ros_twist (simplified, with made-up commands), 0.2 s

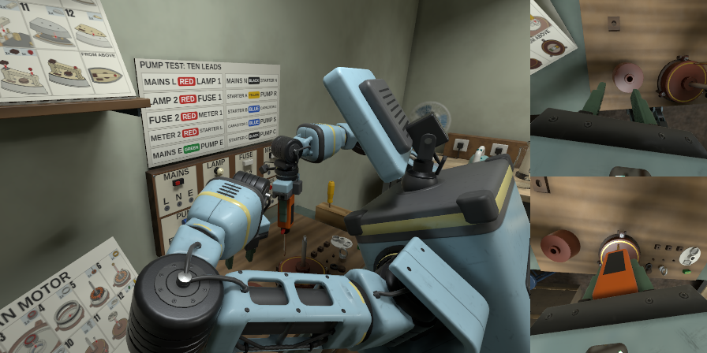R 465 13 240, -2 -1 -100, 31 -95 0, 42. L 422 251 220, 24 -7 -97, -26 -97 0, 45. Base. Camera -31 665 651, 63 -70 -33, -74 -67 1

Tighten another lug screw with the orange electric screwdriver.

right_twist: {linear: {x: -0.198, y: 0.115, z: 0.066}, angular: {x: 0.00, y: 0.00, z: -0.09}}
right_gripper: {position: 0.032}
left_twist: {linear: {x: 0.000, y: 0.000, z: 0.000}, angular: {x: 0.00, y: 0.00, z: 0.00}}
left_gripper: {position: 0.045}
cmd_vel: {linear: {x: 0.000, y: 0.000}, angular: {z: 0.00}}
